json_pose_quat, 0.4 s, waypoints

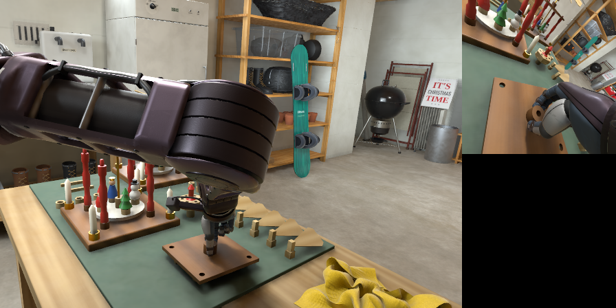R 383 -344 47, 0 0 -100, 94 33 0, 20, tips 13 23 104, 20 56 105, 5 55 105, -8 34 53, -18 33 49. Base. Camera -209 -584 422, 91 32 -26, 34 -94 6
{"arm": {"position": [0.383, -0.344, 0.047], "rotation": [0.000, -0.577, -0.817, -0.001], "gripper": 0.020, "thumb": [0.013, 0.023, 0.104], "index": [0.020, 0.056, 0.105], "middle": [0.005, 0.055, 0.105], "ring": [-0.008, 0.034, 0.053], "little": [-0.018, 0.033, 0.049]}, "base": [0.000, 0.000, 0.000]}

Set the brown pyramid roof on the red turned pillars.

{"arm": {"position": [0.385, -0.338, 0.127], "rotation": [0.000, -0.577, -0.816, -0.002], "gripper": 0.005, "thumb": [0.014, 0.036, 0.100], "index": [0.019, 0.046, 0.103], "middle": [0.005, 0.047, 0.102], "ring": [-0.008, 0.034, 0.051], "little": [-0.017, 0.033, 0.045]}}
